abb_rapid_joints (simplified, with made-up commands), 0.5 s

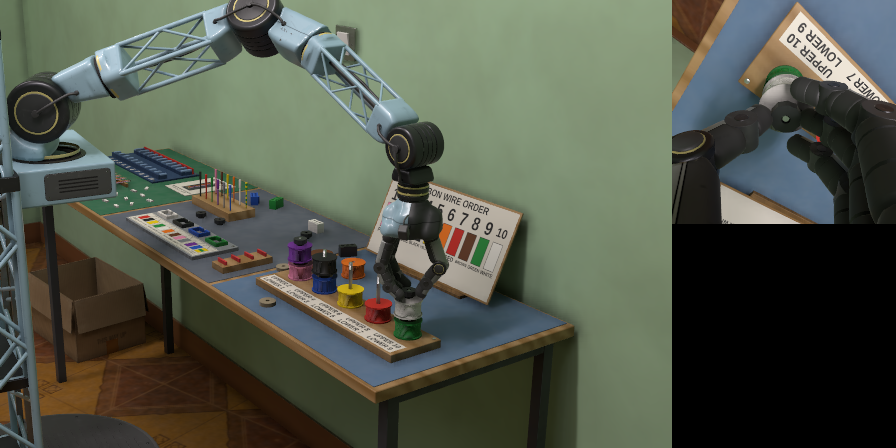R joints 26 65 -46 72 47 62 149, 592 -635 121, 0 0 -100, -70 71 0, 23, tips 0 -23 176, 30 14 176, 0 24 179, -30 15 176. Torso joints 523. Base. Camera -384 -2140 821, 45 84 -31, 88 -47 1
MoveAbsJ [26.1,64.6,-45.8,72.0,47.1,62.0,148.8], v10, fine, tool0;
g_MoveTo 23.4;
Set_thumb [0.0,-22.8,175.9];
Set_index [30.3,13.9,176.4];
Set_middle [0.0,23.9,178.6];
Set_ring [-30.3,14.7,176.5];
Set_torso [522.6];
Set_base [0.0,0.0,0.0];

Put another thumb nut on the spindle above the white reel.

MoveAbsJ [26.1,64.6,-45.7,72.1,47.1,61.9,148.8], v10, fine, tool0;
g_MoveTo 27.3;
Set_thumb [0.0,-24.9,176.2];
Set_index [30.3,16.2,176.4];
Set_middle [0.0,26.0,178.9];
Set_ring [-30.3,17.0,176.5];
Set_base [0.2,0.0,0.0];
